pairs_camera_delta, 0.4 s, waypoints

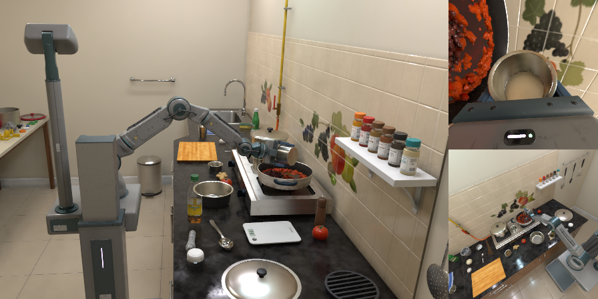R 308 29 1821, 97 18 17, 19 -98 -5, 89. Base. Camera 861, 3 -95 -31

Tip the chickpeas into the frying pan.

position x=+9 y=+25 z=-12 rotation rx=+22.2 ry=+0.8 rz=+21.8 grip=-28 | base forward=+0 left=+0 turn_left=+0.0
